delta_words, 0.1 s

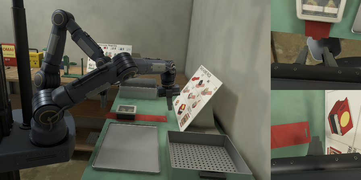R 208 439 1101, 17 99 0, 98 -17 -5, 0. L -148 442 1118, 0 100 0, -4 0 -100, 40. Base. Camera 507, 2 30 95, 100 -5 0

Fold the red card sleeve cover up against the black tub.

R right 3 down 27 away 1 tipaway 0 open 1 L right 2 down 25 near 1 tipaway 0 B500500500
